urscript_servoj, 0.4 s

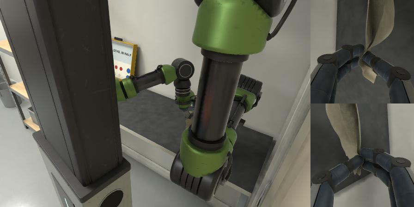R joints -11 -11 117 10 -109 3, 444 -116 179, 55 24 -80, 82 5 57, 0, tips 0 -7 143, 12 6 145, -12 6 145. L joints -29 -11 116 12 -103 35, 424 35 179, 59 -12 -80, -80 -17 -57, 0, tips 0 8 146, 12 -5 148, -12 -7 147. Torso joints 779. Base. Camera -243 -376 718, 60 59 -54, 71 -70 2
servoj([-0.1872, -0.1971, 2.0335, 0.1739, -1.9105, 0.0516]) # right
rq_move(255) # right
set_thumb([0.000, -0.007, 0.143]) # right
set_index([0.012, 0.006, 0.145]) # right
set_middle([-0.012, 0.006, 0.145]) # right
servoj([-0.5046, -0.1916, 2.0274, 0.2091, -1.7911, 0.6155]) # left
rq_move(255) # left
set_thumb([0.000, 0.008, 0.146]) # left
set_index([0.012, -0.005, 0.148]) # left
set_middle([-0.012, -0.007, 0.147]) # left
set_torso([0.779])
set_base([0.000, 0.000, 0.0000])

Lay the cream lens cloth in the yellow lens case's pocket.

servoj([-0.3668, -0.2704, 2.1077, 0.1773, -1.8543, 0.2579]) # right
set_thumb([0.000, 0.003, 0.139]) # right
set_index([0.012, -0.002, 0.141]) # right
set_middle([-0.012, -0.004, 0.141]) # right
servoj([-0.4223, -0.3181, 2.1465, 0.1925, -1.7964, 0.4986]) # left
rq_move(254) # left
set_thumb([0.000, -0.001, 0.142]) # left
set_index([0.012, 0.004, 0.144]) # left
set_middle([-0.012, 0.001, 0.144]) # left
